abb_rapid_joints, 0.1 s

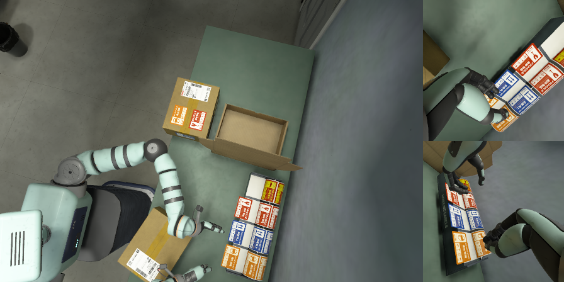R joints 76 47 -52 103 58 -70 55, 621 -58 202, 45 4 -89, 73 56 39, 0, tips 11 36 103, 19 41 105, 3 41 105. L joints 90 46 -68 94 80 -86 -92, 654 88 199, 97 -13 -21, 21 -3 98, 30, tips 12 -18 104, 17 -60 105, 4 -61 105. Torso joints 232. Base. Camera 602 223 1270, -4 20 -98, 99 16 -1
T_ROB_R: MoveAbsJ [76.1,46.8,-51.7,102.7,57.5,-70.2,55.1], vmax, fine, tool0;
T_ROB_R: g_MoveTo 0.0;
T_ROB_R: Set_thumb [11.1,35.6,102.7];
T_ROB_R: Set_index [18.5,41.0,105.2];
T_ROB_R: Set_middle [3.1,41.3,105.1];
T_ROB_L: MoveAbsJ [90.0,46.3,-68.1,94.1,80.4,-86.0,-91.6], vmax, fine, tool0;
T_ROB_L: g_MoveTo 30.1;
T_ROB_L: Set_thumb [12.3,-17.8,104.2];
T_ROB_L: Set_index [17.4,-60.2,105.3];
T_ROB_L: Set_middle [3.6,-60.8,105.1];
Set_torso [232.0];
Set_base [0.0,0.0,0.0];

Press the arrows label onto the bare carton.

T_ROB_R: MoveAbsJ [76.1,47.1,-51.5,103.7,57.5,-70.9,55.8], vmax, fine, tool0;
T_ROB_R: Set_thumb [12.0,36.0,102.7];
T_ROB_R: Set_index [18.4,40.4,105.3];
T_ROB_R: Set_middle [4.0,39.8,104.6];
T_ROB_L: MoveAbsJ [90.2,46.8,-68.1,95.2,80.5,-86.4,-90.9], vmax, fine, tool0;
T_ROB_L: g_MoveTo 30.3;
T_ROB_L: Set_thumb [12.3,-17.9,104.2];
Set_base [23.1,-9.2,0.2];
